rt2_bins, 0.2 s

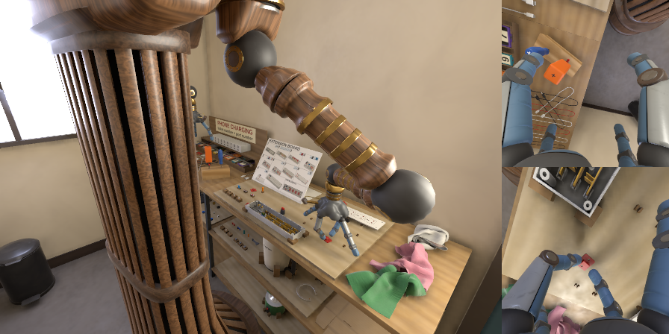R 441 -374 41, 0 0 -100, 91 -41 0, 27, tips 0 -24 178, 145 0 158, 0 23 179, -144 0 160. L 498 553 291, 0 0 -100, -67 -75 0, 195, tips 0 110 179, 110 0 179, 0 -110 179, -110 0 179. Camera -393 -626 677, 72 58 -37, 63 -78 0

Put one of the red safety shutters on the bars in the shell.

0 128 128 123 128 128 128 220 128 128 128 128 128 128 128 128 128 128 128 128 128 128 128 128 128 128 0 128 128 128 128 128 128 128 128 128 128 128 128
